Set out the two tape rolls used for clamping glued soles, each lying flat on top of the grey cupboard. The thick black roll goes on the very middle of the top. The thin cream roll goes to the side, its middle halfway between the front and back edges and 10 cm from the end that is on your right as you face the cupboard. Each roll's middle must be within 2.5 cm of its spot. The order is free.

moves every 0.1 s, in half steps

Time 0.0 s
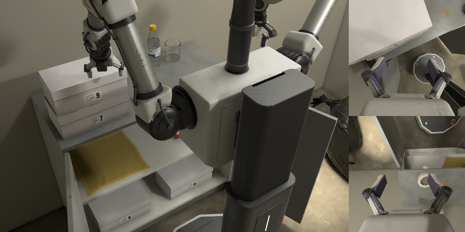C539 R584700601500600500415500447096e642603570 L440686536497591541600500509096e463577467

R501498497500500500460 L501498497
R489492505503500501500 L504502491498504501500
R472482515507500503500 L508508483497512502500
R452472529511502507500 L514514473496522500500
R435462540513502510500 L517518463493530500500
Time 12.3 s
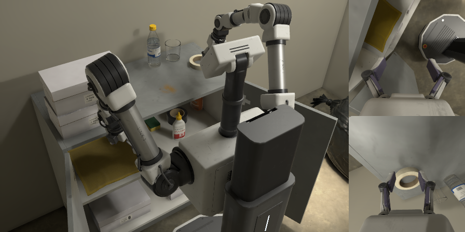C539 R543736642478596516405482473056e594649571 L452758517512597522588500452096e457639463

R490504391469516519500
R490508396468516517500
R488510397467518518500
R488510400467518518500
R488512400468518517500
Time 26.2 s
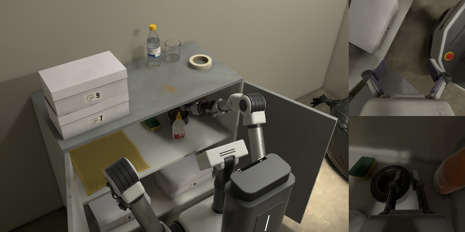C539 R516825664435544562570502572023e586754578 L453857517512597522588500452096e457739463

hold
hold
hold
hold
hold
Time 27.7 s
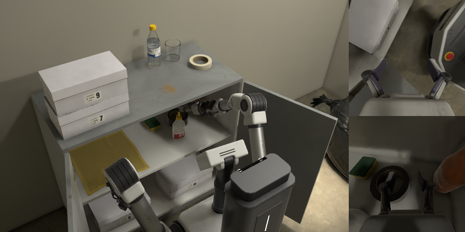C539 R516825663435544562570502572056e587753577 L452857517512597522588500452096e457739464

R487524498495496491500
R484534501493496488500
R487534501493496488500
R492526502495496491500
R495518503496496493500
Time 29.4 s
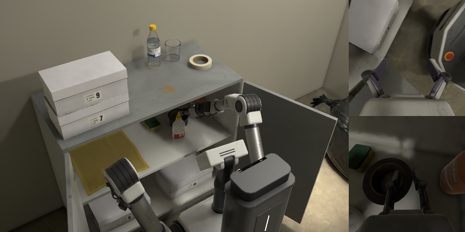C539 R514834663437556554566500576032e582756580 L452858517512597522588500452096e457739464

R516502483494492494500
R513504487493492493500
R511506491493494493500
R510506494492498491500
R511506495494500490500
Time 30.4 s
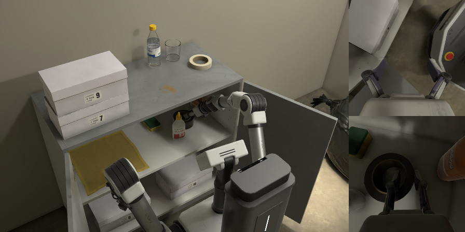C539 R521835659444570545564501577032e587755578 L452858517512597522588500452096e457739464

R522504494495510491500
R523504491493510493500
R524504490493510493500
R528504485493512493500
R533504482493512493500
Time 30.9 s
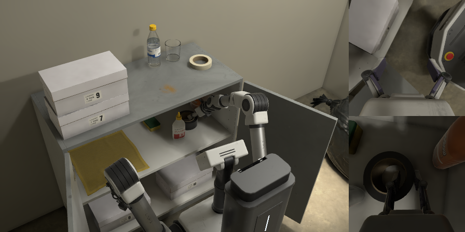C539 R527835657454576545571501571032e589752576 L452858517512597522588500452096e457739464

R539504469490506487500
R545506456485498483500
R546504441484490482500
R542502432485486483500
R535502427489486490500
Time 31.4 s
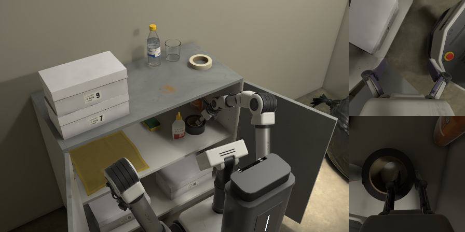C539 R538836645463586535569500573032e597748571 L452858517512597522588500452096e457739464

R525500430496486498500
R515498441501488502500
R508498453505490504500
R501498471503494505500
R495500491
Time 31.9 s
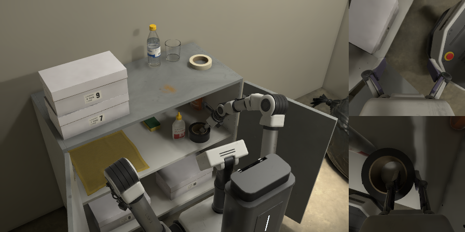C539 R541836632459585532562500578032e606745565 L452857517512597522588500452096e457739464

R490500504
hold
hold
hold
hold
R502498499503500501468
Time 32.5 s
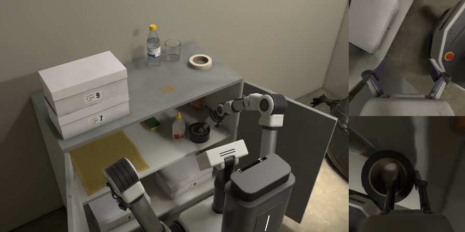C539 R540837633458585532562501579032e604745565 L452857517512597522588500452096e457739464

hold
R500498500500500500500
R500498500
hold
R502486492500498500500
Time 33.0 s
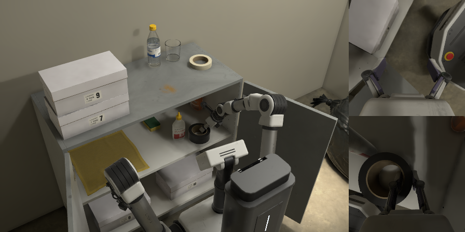C539 R540836633458585533562500579022e604745565 L452857517512597522588500452096e457739464

R503468482499496498500
R499458468496488498500
R496464455495476496500
R490478450493466497500
R486488447493462500500
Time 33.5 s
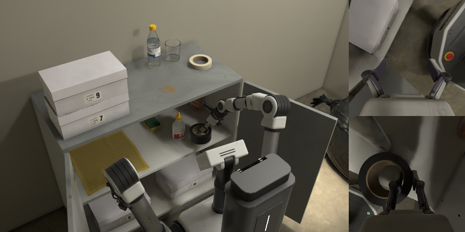C539 R540830626457587526552500585022e606742558 L452857517512597522588500452096e457739464

R480494449490462504500
R476494446490460506500
R475492445489462509500
R474490443487462510500
R476492437488462512500
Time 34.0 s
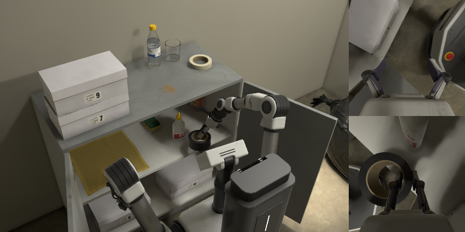C539 R534828612449586504522508597022e604741557 L452857517512597522588500452096e457739464

R478496434488462512500
R483504426488462512500
R485512418490460511500
R489524410494464509500
R494538403498466508500
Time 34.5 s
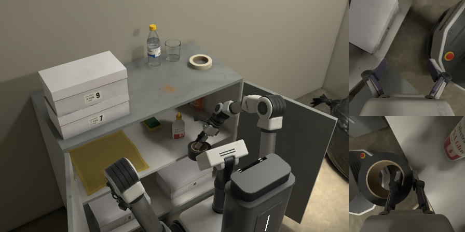C539 R529829594445581479488516598022e599739555 L452857517512597522588500452096e457739464

R496548409504474507500
R497552422508482505500
R495544442509488504500
R492532460508492502500
R491520475506494501500
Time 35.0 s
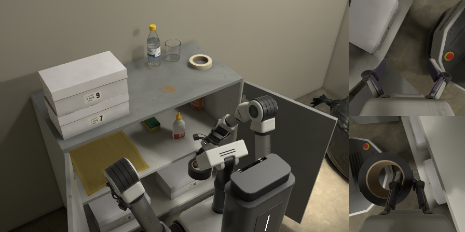C539 R528841575446580475470510595022e588737548 L452857517512597522588500452096e457739464

hold
hold
hold
hold
hold
R502494499 L500494500
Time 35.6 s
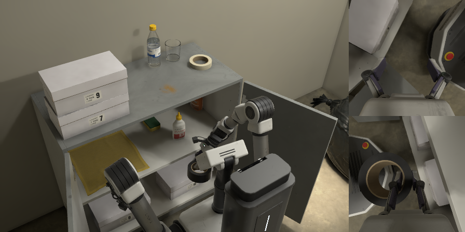C539 R527843573446580475468508594022e586737548 L452858517512597522588500452096e457739464

R502488499e498490501 L500488500e498490501
R500480500e497482502 L502480499e498482504
R500474500e495474503 L502474499e496474505
R502468499e497468502 L501468497e498468504
R502460499e499462503 L499460498e498462504
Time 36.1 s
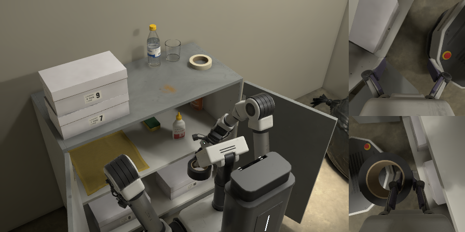C539 R527838573446580475468508594022e586732548 L452852517512597522588500452096e457734463

R502452499e500456500 L500454500e498458501
R502446499e501454497 L500448500e503454498
R502444499e501454494 L502446499e504454495
R500448500e501454497 L502448499e503454498
R500452500e499456498 L500452500e500456500
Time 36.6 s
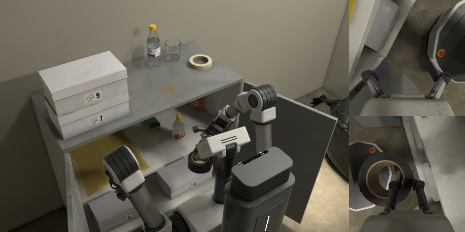C539 R527825573446580475468508594022e586720546 L453839517512597522588500452096e458722462

R500454500e498456501 L500454500e498458501
R502454499e498456501 L501456497e497458502
R502454499e499456503 L501456497e498456504
R502452499e498456501 L502454499e498456504
R502454499e498456504 L500456500e499456506
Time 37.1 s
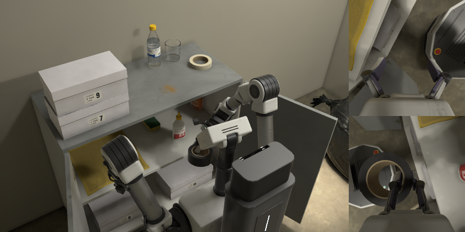C539 R527813573446580475468508594022e587709546 L452828517512597522588500452096e458710462

R502454499e498456501 L500456500e498456504
R500456500e498458504 L500456500e498458504
R500452500e498456501 L502452499e500456500
R502454499e498456501 L501454497e498456501
R502456499e499456503 L501456497e498458504
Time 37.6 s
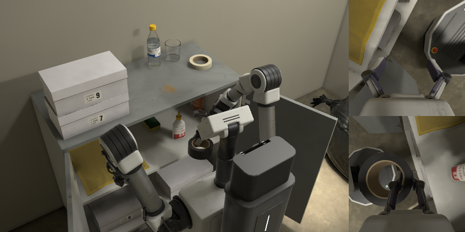C539 R527802573446580475468508594022e586698546 L452817517512597522588500452096e458699462

R502456499e498458504 L500458500e496458505
R502452499e498456501 L500454500e499456503
R501454497e498456501 L502454499e499456503
R501454497e497456502 L502454499e498456504
R502454499e498456501 L502454499e499456503
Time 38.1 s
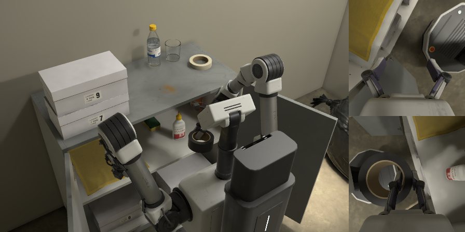C539 R527792573446580475468508594022e586686546 L452806517512597522588500452096e458688462

R500454500e499458503 L499456498e498458501
R500454500e499458503 L501456497e497458502
R502454499e498456501 L502456499e498456504
R502456499e499458503 L502456499e499458506
R502454499e498458501 L500454500e499458503
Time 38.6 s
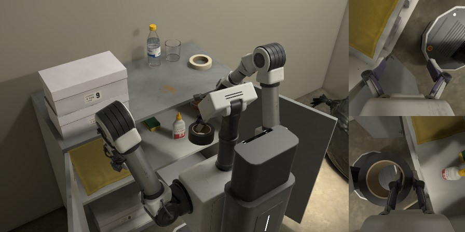C539 R527780573446580475468508594022e586675546 L452794517512597522588500452096e458677462

R502456499e498458504 L500458500e498458504
R502456499e499458503 L502458499e498458504
R502456499e499458503 L501456497e498458501
R502456499e498458501 L501456497e498458501
R501452497e498456501 L502454499e498458501
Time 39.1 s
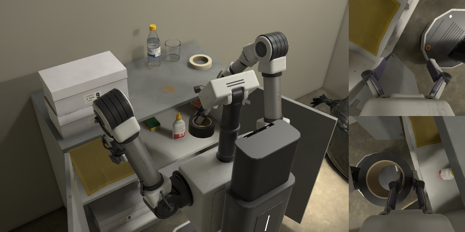C539 R527770573446580475468508594022e587664546 L452784517512597522588500452096e458666462

R502454499e498456501 L502454499e499458503
R502454499e499458503 L500454500e499458503
R502458499e498460504 L500458500e496460505
R502456499e497458502 L501458497e498460504
R502456499e497458502 L501456497e498458504
